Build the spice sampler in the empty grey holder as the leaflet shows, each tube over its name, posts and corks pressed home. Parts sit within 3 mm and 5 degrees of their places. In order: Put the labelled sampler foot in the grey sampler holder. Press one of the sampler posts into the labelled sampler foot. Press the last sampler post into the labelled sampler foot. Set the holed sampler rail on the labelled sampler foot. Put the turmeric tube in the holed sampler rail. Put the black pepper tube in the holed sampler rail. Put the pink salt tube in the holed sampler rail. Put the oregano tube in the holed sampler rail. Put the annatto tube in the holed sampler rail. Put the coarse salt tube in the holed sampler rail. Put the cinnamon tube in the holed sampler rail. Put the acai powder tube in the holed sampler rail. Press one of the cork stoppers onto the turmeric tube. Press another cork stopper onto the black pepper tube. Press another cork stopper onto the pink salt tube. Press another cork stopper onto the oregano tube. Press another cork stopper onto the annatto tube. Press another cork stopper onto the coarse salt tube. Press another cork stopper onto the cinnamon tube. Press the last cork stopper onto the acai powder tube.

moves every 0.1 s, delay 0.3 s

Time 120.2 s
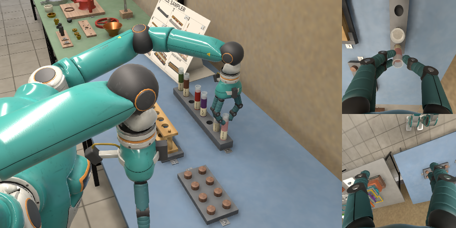C536 R490625360500600499488501599126t500425646i512574647m488574647e427579321 L545682502499600500592500540015t500516646i512485648m488483647e476624530

L492468501t500488495i500510496m500510496
L484466502
L470470504e478482519
L458475506e471484527
L451481507e465486530
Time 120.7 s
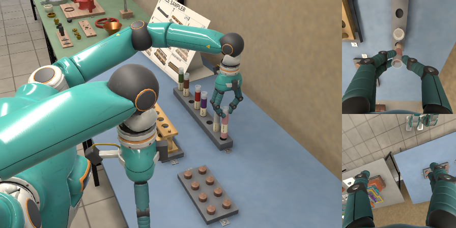C536 R490625360500600499488501599126t500425646i512574647m488574647e427579321 L542671502500600500592500540012t500514645i512486646m488484646e473619531

L448485508499500501500e464492530
L449486511e462494528
L450487515
L452488521
L455486526
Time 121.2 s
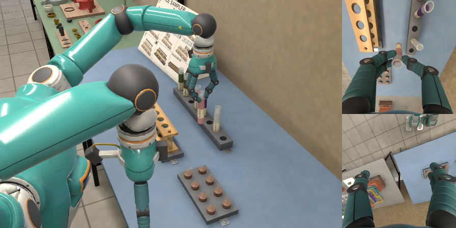C536 R490625360501600499488501599126t500425646i512574647m488574647e427580321 L518660505500600500592500540012t500514645i512487646m488484646e454612547

L459487531
L462487535
L466488539
L468489542
L470495543
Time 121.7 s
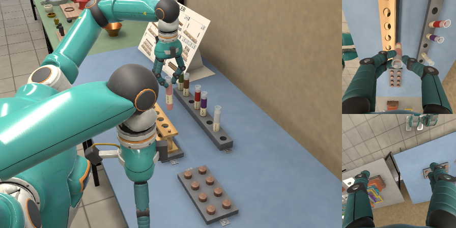C536 R490625360500600499488501599126t500425646i512574647m488574647e427580321 L493653518500600499592501540011t500514645i512487646m488484646e430613558

L472501540
L480510529
L488515517
L495513508
L499508503
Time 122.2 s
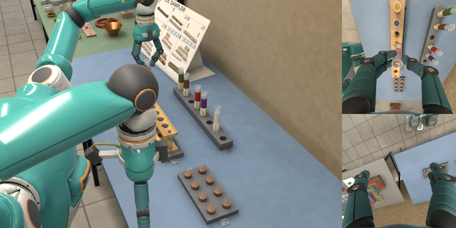C536 R490625360500600499488501599126t500425646i512574647m488574647e427580321 L476650539499600498592501540011t500514645i512487646m488484646e409618562

hold
hold
L500500499
hold
hold
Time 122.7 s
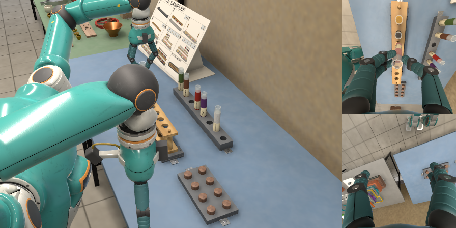C536 R490625360500600499488501599126t500425646i512574647m488574647e427580321 L474655542499600498592502540011t500514645i512487646m488484646e406619562

hold
L500506500499499501500
L499512500
L499517501499500501500
L500520501
L500528500
L500534500
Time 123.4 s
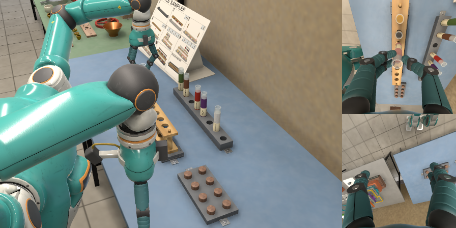C536 R490625360500600499488501599126t500425646i512574647m488574647e427580321 L474659542498600498591503541011t500514645i512487646m488484646e406619562

L500531500
L500525500
L500519500
L500514500
L500508500
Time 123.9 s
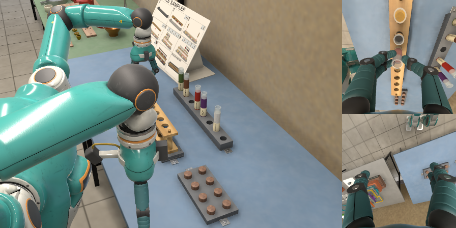C536 R490625360500600499488501599126t500425646i512574647m488574647e427580321 L474674542497600497591504541011t500514645i512487646m488484646e403620562

hold
hold
Lt500494498i500504499m500505498
L500500500t500499500i500501500m500501500
Lt500502500i500498500m500499500
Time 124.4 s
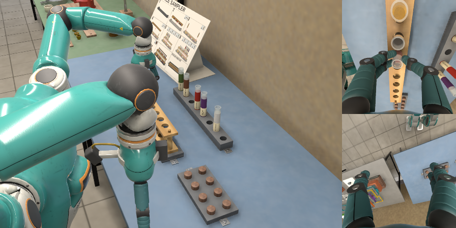C536 R490625360500600499488501599126t500425646i512574647m488574647e427580321 L474679542498600497591503541012t500515645i512486646m488484646e403620562

L500498500t500503500i500497500m500497500
L499489500t500504500i500496500m500496500e500503501
L500478501t500509500i500491500m500492500
L504476504
L509481509m500496500
L519486520
L528492530501500500500
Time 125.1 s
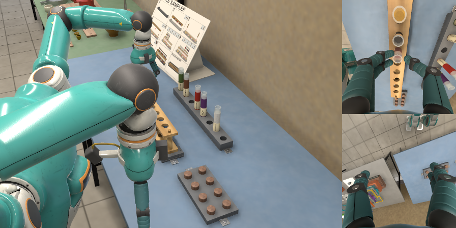C536 R490625360500600499488501599126t500425646i512574647m488574647e427580321 L474672543498600497591503541028t500523645i512479646m488477646e404620562

L533498535501500499500
L535502537
L535504538
L535504538
L534504537502500499500
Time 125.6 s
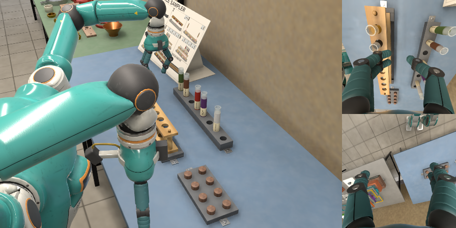C536 R490625360500600499488501599126t500425646i512574647m488574647e427580321 L489668559498600497591503541032t500525645i512476646m488475646e416619562

L533506535e536500491
L526507528
L518506519
L510506511
L505504505
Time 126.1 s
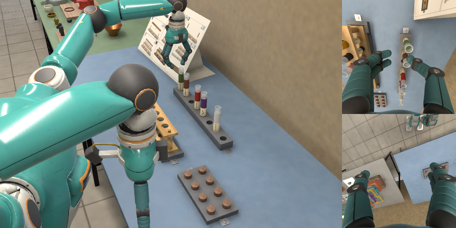C536 R490625360501600499488501599126t500425646i512574647m488574647e427580321 L506670578499600498591502541032t500525645i512476646m488475646e436619558

L501502502501500499500
hold
L500500500
hold
hold
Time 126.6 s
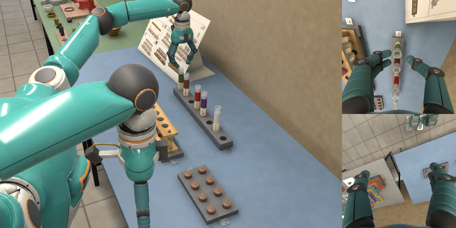C536 R490625360501600499488501599126t500425646i512574647m488574647e427580321 L508672581500600499591501541032t500525645i512476646m488475646e439620558

hold
L500510500
L500520500t500496500i500504500m500504500
L500524500500500501500
L500521500t500496500i500504500m500504500
L500512499t500496500i500504500m500504500
L500504500t500496500i500504500m500504500
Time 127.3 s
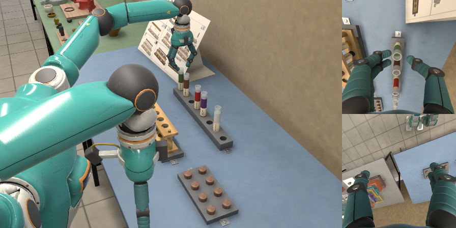C536 R490625360500600499488501599126t500425646i512574647m488574647e427580321 L508678581499600499591501541029t500524645i512477646m488477646e439622558

Lt500496500i500504500m500504500
Lt500496500i500504500m500504500
Lt500496500i500504500m500504500
Lt500496500i500504500m500504500
Lt500498500i500501500m500501500
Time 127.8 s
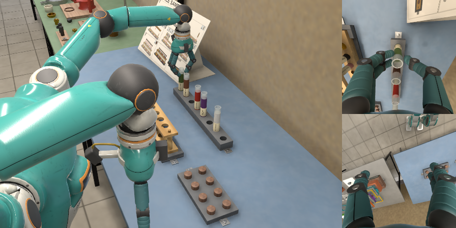C536 R490625360500600499488501599126t500425646i512574647m488574647e427580321 L508682581499600499591501541018t500518645i512483646m488482646e439623558

L500498500t500494497i500504498m500504498
L500489500t500489495i500508497m500508497
L500479500t500488494i500509496m500510496
L498476497t500488495i500510496
L496478492
L489478483m500510497
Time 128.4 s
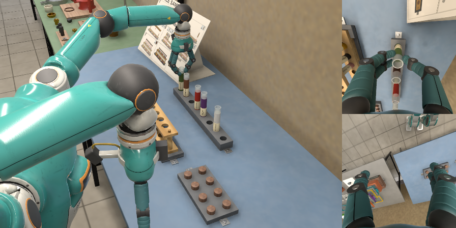C536 R490625360500600499488501599126t500425646i512574647m488574647e427580321 L508679581499600499591502541013t500515645i512485646m488484646e439622558

L482474473
L477472467
L475473464
L475473462
L475473462
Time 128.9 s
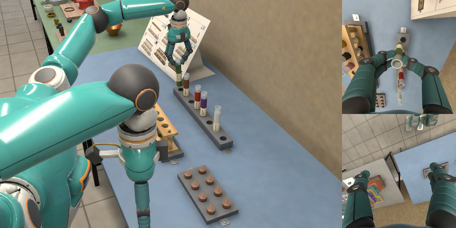C536 R490625360500600499488501599126t500425646i512574647m488574647e427580321 L503666572499600499591501541012t500514644i512486646m488485646e430618560

L475474462
L475474462
L475477461
L475482462
L479496468
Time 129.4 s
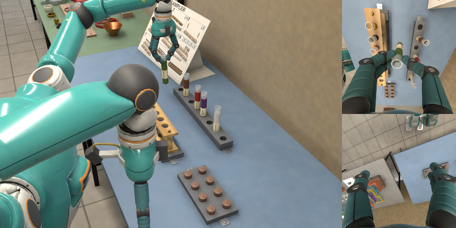C536 R490625360500600499488501599126t500425646i512574647m488574647e427580321 L489651551499600500591501540012t500514644i512486646m488485647e420616561

L485511475
L491520485
L495522493
L498517498
L500509499
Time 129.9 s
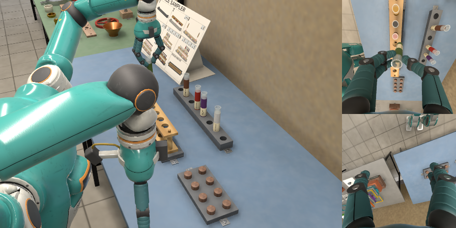C536 R490625360500600499488501599126t500425646i512574647m488574647e427580321 L479649534499600500591501540012t500514644i512486646m488485647e415616561

L501503500499500500500
L500501500t500490496i500509497m500511496
hold
hold
hold
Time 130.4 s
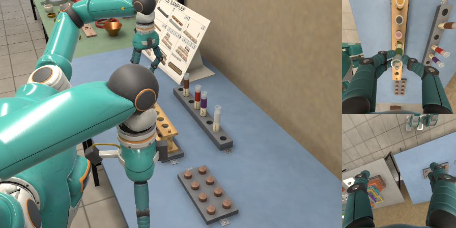C536 R490625360500600499488501599126t500425646i512574647m488574647e427580321 L478655533498600499591502541012t500514644i512486646m488485647e413617562

L500505500498500502500
L500512500496500504500
L500517500497500503500
L500521501
L500528500
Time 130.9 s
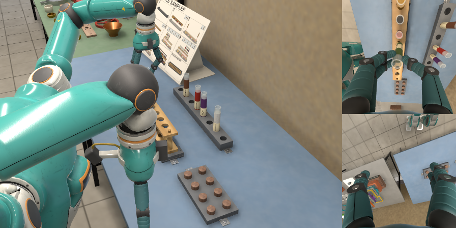C536 R490625360500600499488501599126t500425646i512574647m488574647e427580321 L478658533496600496591506540012t500515645i512486646m488485646e414617562

L500534500
L500531500
L500524500
L500519500
L500515500
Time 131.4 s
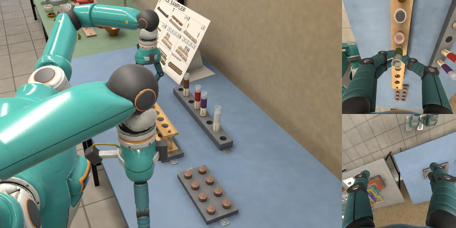C536 R490625360500600499488501599126t500425646i512574647m488574647e427580321 L478672533494600495591507540012t500515645i512486646m488485646e412619562

L500508500
hold
hold
Lt500495499i500504499m500505498
L500500500t500499500i500501500m500501500
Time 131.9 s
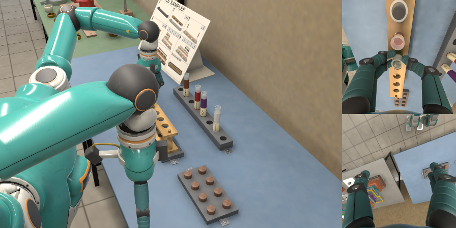C536 R490625360500600499488501599126t500425646i512574647m488574647e427580321 L478679533495600495591507541013t500515645i512486646m488485647e412619562

Lt500501500i500498500m500498500
L500498500t500502500i500497500m500497500
L500489500t500504500i500496500m500496500
L501479500t500508500i500492500m500492500
L504476501t500508500
L509479503m500495500
L522486506501500499500
L536492510
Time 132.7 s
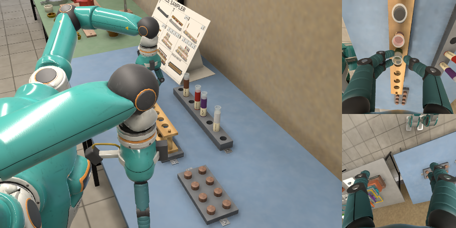C536 R490625360500600499488501599126t500425646i512574647m488574647e427580321 L478673533495600495591507541025t500521645i512480646m488479647e412619562

L544498512501500499500
L547502513501500499500
L547504513502500499500
L547504513502500498500e538500488
L546505513
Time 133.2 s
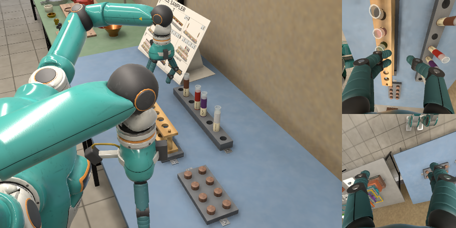C536 R490625360500600499488501599126t500425646i512574647m488574647e427580321 L495668538496600496591505541032t500525645i512476646m488475647e429619560

L543505512501500498500
L533508509502500498500
L523507506
L513506504
L505504502
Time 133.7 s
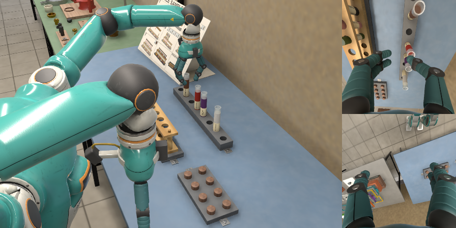C536 R490625360501600499488501599126t500425646i512574647m488574647e427580321 L517670545497600497591503541033t500525645i512476646m488475647e445620555

L501502501501500499500
hold
hold
hold
hold
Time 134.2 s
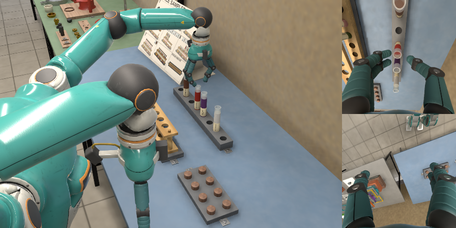C536 R490625360501600499488501599126t500425646i512574647m488574647e427580321 L524673548499600500591501541033t500525645i512476646m488475647e451622552

L500510500
L500519500499501500500t500496500i500504500m500505500
L500523500m500506500
L500520500t500496500i500505500
L500512500t500496500i500505500m500506499
L500504500t500496500i500504500m500506499
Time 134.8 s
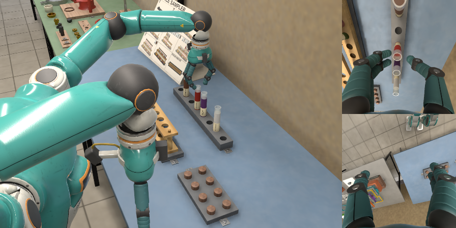C536 R490625360500600499488501599126t500425646i512574647m488574647e427580321 L524678547499600499592501540029t500524645i512477646m488477647e450624553

Lt500496500i500505500m500505500
Lt500496500i500505500m500504500
Lt500496500m500504500
Lt500501500i500499500m500505500
Lt500497499i500502499m500502499
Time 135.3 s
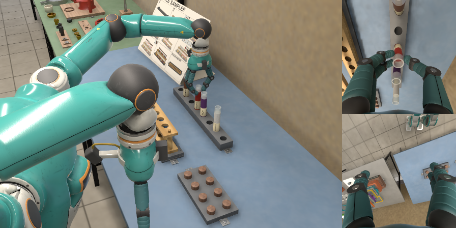C536 R490625360500600499488501599126t500425646i512574647m488574647e427580321 L524682547499600499592501540017t500518645i512483646m488485646e450625553

L500498500t500492497i500506498m500505498
L500488500t500489496i500507497
L499478500i500507498m500505498
L496474498i500508498m500506498
L490475495t500492497
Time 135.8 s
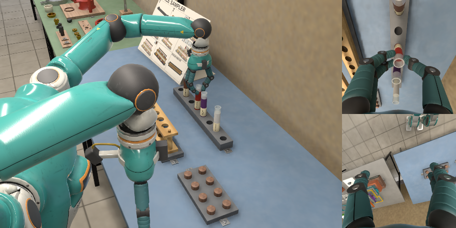C536 R490625360500600499488501599126t500425646i512574647m488574647e427580321 L524680547499600499592501540013t500516645i512485646m488487646e450624553

L479475489
L468474483i500508497
L462475480t500491497m500507497
L459477478500499501500t500490496i500509496m500508497
L458479478t500489496i500510496m500509497
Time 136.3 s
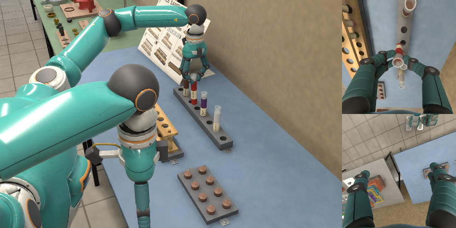C536 R490625360500600499488501599126t500425646i512574647m488574647e427580321 L515666543500600499592501540013t500516645i512485647m488487646e443620556

L458481478t500488496
L458483478t500488495i500510496
L460486479
L468493483
L478500488
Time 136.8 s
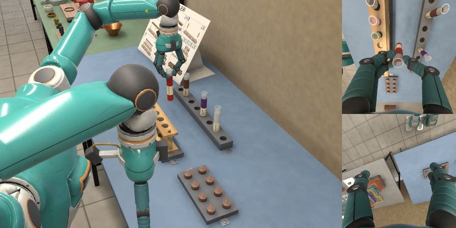C536 R490625360500600499488501599126t500425646i512574647m488574647e427580321 L493655530499600500591501541012t500516645i512486647m488488646e428616560

L488504493
L496505497
hold
hold
hold
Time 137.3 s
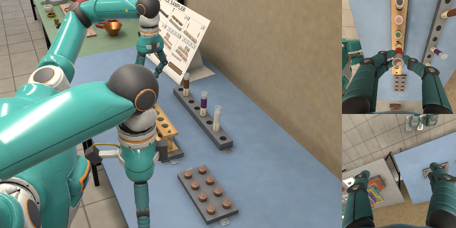C536 R490625360500600499488501599126t500425646i512574647m488574647e427580321 L482655524499600499591501541012t500515645i512486647m488488647e421616561

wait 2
L499506499500500502500
L499512498501500504500
L500516498
L500520499
L499528500
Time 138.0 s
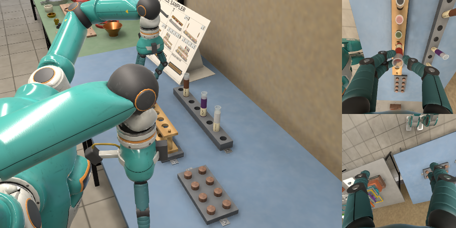C536 R490625360501600499488501599126t500425646i512574647m488574647e427580321 L482656524497600499591503541012t500515645i512486647m488488647e422616561

L500534500
L500532500
L500525500
L500519500
L500515500
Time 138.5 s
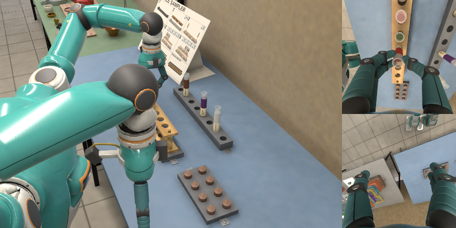C536 R490625360500600499488501599126t500425646i512574647m488574647e427580321 L482671524495600500591505541012t500515645i512486647m488488647e421619561

L500508500
hold
hold
Lt500492497i500508497m500507497
Lt500497499i500503499m500502499
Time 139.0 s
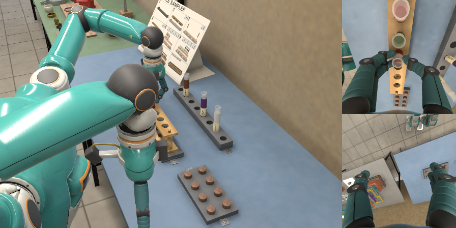C536 R490625360501600499488501599126t500425646i512574647m488574647e427580321 L482679524495600500591505541012t500515645i512486646m488488647e421620562

L500500500t500501500i500499500m500499500
L500498500t500502500i500498500m500498500
L500488500t500503500i500497500m500497500
L501476500t500504500i500496500m500496500
L507474499t500508500i500492500m500490500
L516479497500501499500t500506500
L531488493
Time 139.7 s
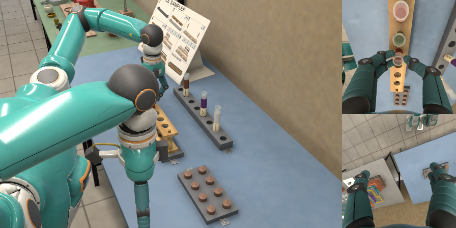C536 R490625360500600499488501599126t500425646i512574647m488574647e427580321 L482674524495600500591504541018t500519645i512482647m488484647e421619561

L545494490t500502500i500498500
L553500489500500499500
L554503489e546504482
L553503489e544501478
L554503489500500498500
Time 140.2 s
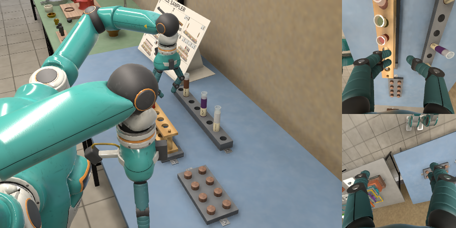C536 R490625360500600499488501599126t500425646i512574647m488574647e427580321 L501668520496600500592504540033t500525645i512476647m488476647e440620557

L554505489
L552506490
L543506492
L531507494500500498500
L517506497
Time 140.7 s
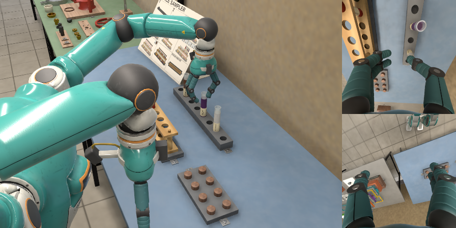C536 R490625360500600499488501599126t500425646i512574647m488574647e427579321 L530670515497600499592503540033t500526645i512476647m488476647e464623543

L507505499
hold
hold
hold
hold
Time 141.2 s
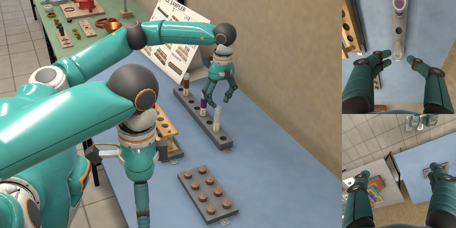C536 R490625360500600499488501599126t500425646i512574647m488574647e427580321 L539673514499600499592502540033t500526645i512476647m488476647e470625537

hold
L501510500501499499500
L501519500t500497500i500505500m500504500
L500523500t500496500m500505500
L500520500t500496500i500505500m500505500
L500512500t500496500i500505500m500505500
Lt500496500i500505500m500505500
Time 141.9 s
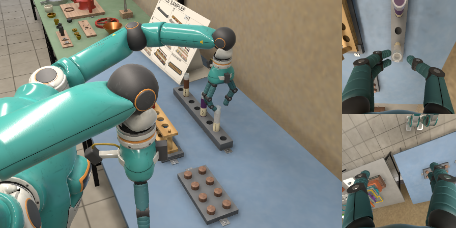C536 R490625360500600499488501599126t500425646i512574647m488574647e427580321 L539678514499600500591500541030t500525645i512477647m488477647e470627538

Lt500496500i500505500m500505500
Lt500496501i500506500m500505500
Lt500496501i500506500m500505500
Lt500501500i500506500m500506500
Lt500495498i500503499m500503499
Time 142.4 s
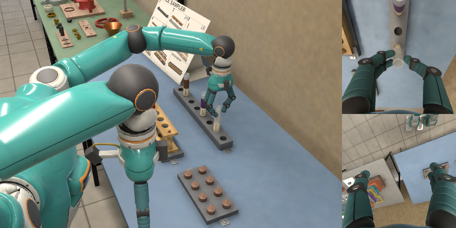C536 R490625360500600499488501599126t500425646i512574647m488574647e427580321 L539682514500600500591500541018t500519645i512484647m488483647e470629539

L500498500t500490496i500506497m500506497
L500488500t500484494i500508496m500508496
L500477500t500486494
L494473501t500486495i500510496m500510496
L486475501t500487495m500511496
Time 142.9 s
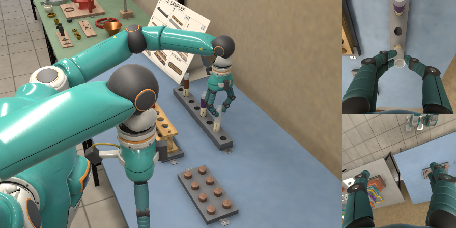C536 R490625360500600499488501599126t500425646i512574647m488574647e427580321 L539681514499600500591500541013t500517646i512487647m488487647e470628538

L472475502i500511496
L460475503
L453475503499500501500
L450478503e464488523
L449480503e463489521
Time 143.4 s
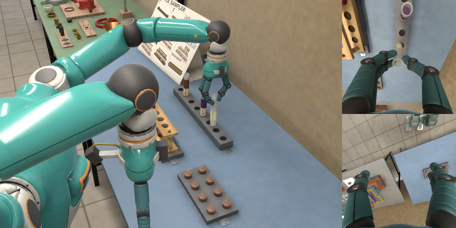C536 R490625360500600499488501599126t500425646i512574647m488574647e427580321 L531667514500600500591500541012t500516645i512487647m488486647e462621544

L448482503e462491519
L448484503e461492517
L450486503
L459493502
L470500502
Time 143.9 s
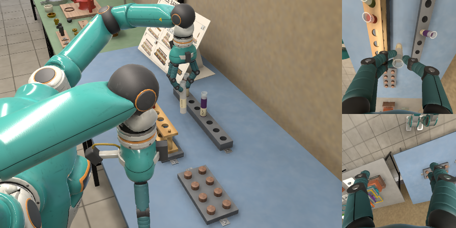C536 R490625360500600499488501599126t500425646i512574647m488574647e427580321 L503656515500600500591500541012t500516645i512488647m488486647e441616555

L484504501
L494504500t500490496i500509496m500510496
Lt500492497i500507497m500508497
L500501500500500501500
hold
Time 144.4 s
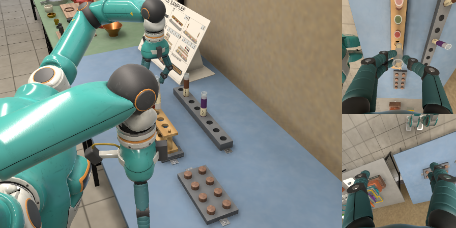C536 R490625360500600499488501599126t500425646i512574647m488574647e427580321 L487654515499600499591501541012t500516645i512488647m488486647e430616559

hold
hold
L499505499500501501500
L498511499
L499517499
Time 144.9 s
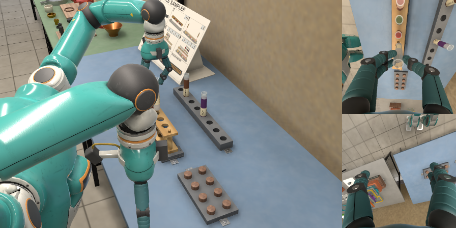C536 R490625360500600499488501599126t500425646i512574647m488574647e427580321 L487655515498600499591502541012t500516645i512487647m488486647e430616559

L500521500
L500528500
L500534500
L500531500
L500525500t500490496i500508497m500509497
